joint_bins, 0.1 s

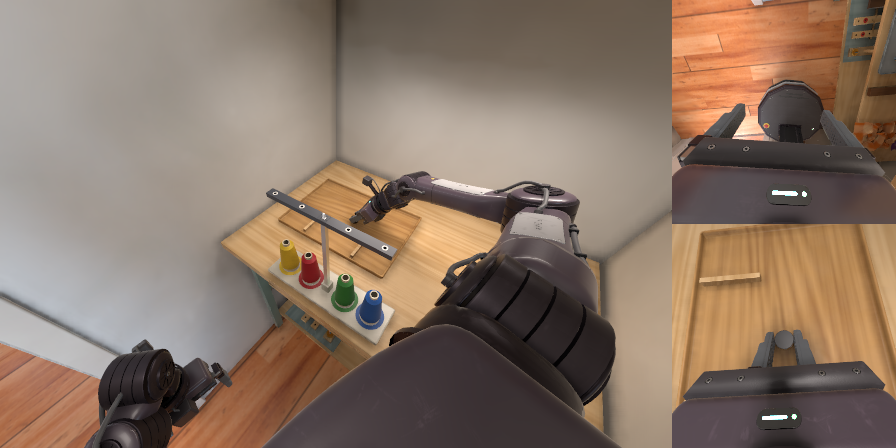R joints 7 77 -25 76 -32 9 -114, 535 -551 853, 63 14 -76, 21 -98 0, 27. L joints -9 -5 -17 119 -20 -113 35, 365 84 862, 0 0 -100, 0 -100 0, 110. Torso joints 752. Base. Head -43 45. Camera 113 -59 1465, 51 -48 -71, -68 -73 0

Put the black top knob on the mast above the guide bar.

126 138 131 135 126 130 135 44 128 128 128 128 128 128 128 255 128 128 128 128 128 128
